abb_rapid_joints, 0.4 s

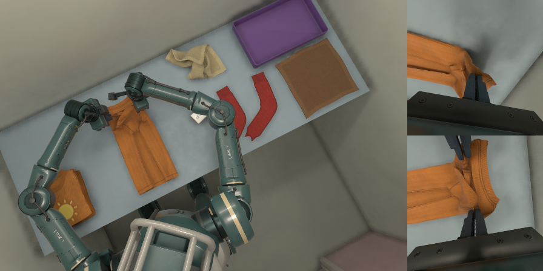R joints 86 23 -88 69 95 -81 -45, 565 -86 904, 0 20 -98, 100 0 0, 4. L joints 95 14 -104 62 -71 73 -45, 570 40 902, -1 -20 -98, 100 0 -1, 4. Torso joints 352. Base. Camera 199 -188 2061, 12 -6 -99, -45 -89 0
T_ROB_R: MoveAbsJ [86.5,22.8,-87.7,69.0,95.0,-81.3,-44.8], vmax, fine, tool0;
T_ROB_R: g_MoveTo 4.5;
T_ROB_L: MoveAbsJ [95.0,14.0,-104.1,62.4,-71.0,72.8,-45.0], vmax, fine, tool0;
T_ROB_L: g_MoveTo 3.6;
Set_torso [352.5];
Set_base [0.0,0.0,0.0];

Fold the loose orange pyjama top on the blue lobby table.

T_ROB_R: MoveAbsJ [88.8,28.1,-86.3,81.6,94.3,-82.1,-37.3], vmax, fine, tool0;
T_ROB_R: g_MoveTo 0.0;
T_ROB_L: MoveAbsJ [99.8,19.4,-104.0,75.9,-72.5,71.8,-37.0], vmax, fine, tool0;
T_ROB_L: g_MoveTo 0.0;
Set_base [-0.1,0.0,0.0];
